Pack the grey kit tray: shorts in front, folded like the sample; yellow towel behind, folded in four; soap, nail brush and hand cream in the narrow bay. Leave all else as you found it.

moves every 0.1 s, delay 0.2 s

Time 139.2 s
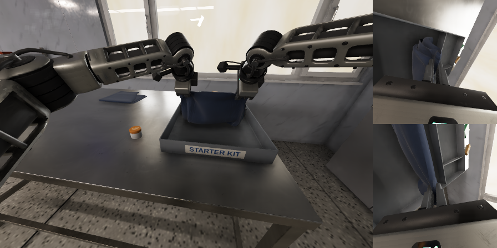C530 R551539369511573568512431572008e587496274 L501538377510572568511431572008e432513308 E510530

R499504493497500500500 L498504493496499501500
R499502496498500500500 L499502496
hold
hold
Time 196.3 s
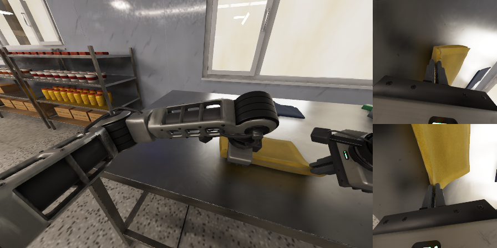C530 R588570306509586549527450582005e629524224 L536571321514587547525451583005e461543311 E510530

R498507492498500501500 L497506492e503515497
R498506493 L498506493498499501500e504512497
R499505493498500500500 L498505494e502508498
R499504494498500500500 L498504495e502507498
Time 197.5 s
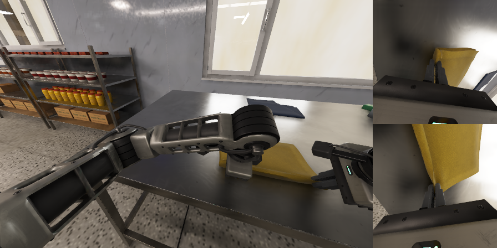C530 R586575301508589544527455585022e629525222 L534575316513590542527456586022e462551309 E510530

R496496488495500501500 L497497488495510502500
R496495488496499501500 L497495488495511502500e494492503
R497493489496499501500 L497493489496512502500e491483505
R497490492495500502500 L498489492496512502500e491480505
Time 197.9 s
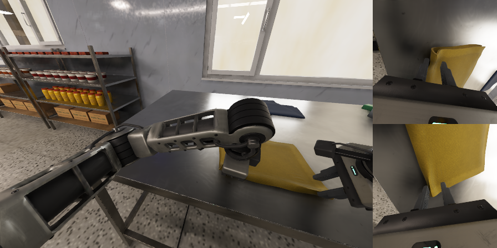C530 R585574297507592539528461588030e629525222 L533574313515592536538461584030e460551310 E510530

R498483495495500502500 L499483495496512502500e494475504
R500477498495500501510 L500477498496512503510e496471503
R501471502495500501500 L500471501496512503500
R502467506496500501510e499489506 L501467505496513503510e495459500
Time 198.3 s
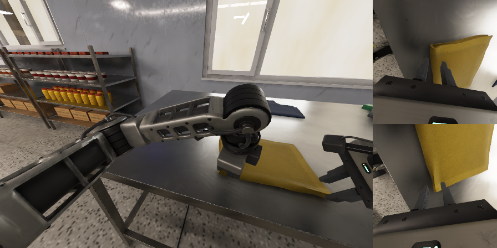C530 R584569294505594533528467590030e629524221 L533569309518594527553467578030e457543312 E510530

R503466511497500501500e494483512 L503465510497514502500e494453498
R504465514497500501505 L505464515498514501505e498462496
R503471515 L505471514499513501500
R503481512 L504481512500510501500
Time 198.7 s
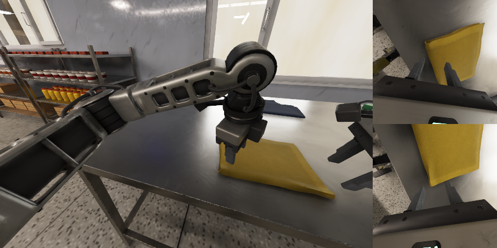C530 R585555296503596527529473592050e627517225 L533556311518596519568474568050e455526312 E510530

R502490507 L502490507500505500500
hold
hold
hold
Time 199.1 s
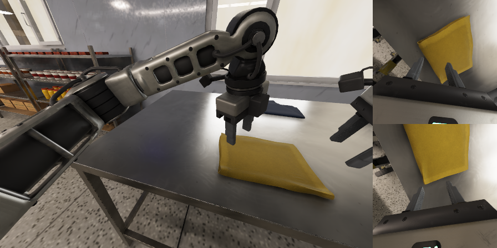C530 R586546301503597526529475592055e625511229 L535547316520597515578475558055e457520310 E510530

hold
L500500500
B500500494
B500500484
B500500472
R501500499 L501500500500501500500 B500500462
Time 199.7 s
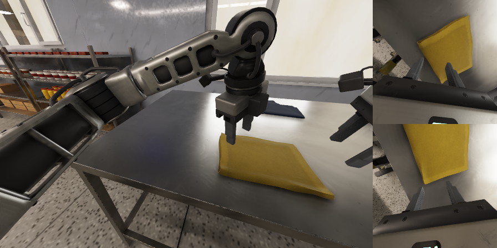C530 R586547301503597526529475592055e625511228 L535547316520597515578475558055e457520311 E510530

B500500451
L501500499 B500500442
L501500499 B500500434
R501500500 B500500429
